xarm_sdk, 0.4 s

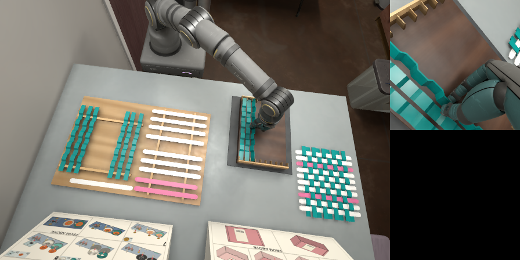R 441 395 44, -1 -44 -90, 2 90 -44, 0, tips 13 34 104, 14 46 105, 6 37 60. Base. Camera 708 170 690, -33 1 -94, -10 99 5
arm.set_servo_cartesian([441.2, 394.5, 43.6, -153.8, -0.1, 178.5])
arm.set_gripper_position(0)
arm.move_thumb(12.5, 33.6, 104.4)
arm.move_index(13.6, 46.0, 105.3)
arm.move_middle(5.6, 36.6, 60.0)
base.move(0.0, 0.0, 0.0)

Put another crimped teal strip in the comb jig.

arm.set_servo_cartesian([441.7, 393.4, 43.1, -160.8, -0.1, 178.5])
arm.move_thumb(12.5, 32.0, 104.4)
arm.move_index(13.6, 47.5, 105.3)
arm.move_middle(5.6, 36.6, 59.9)
base.move(0.1, -0.1, 0.0)
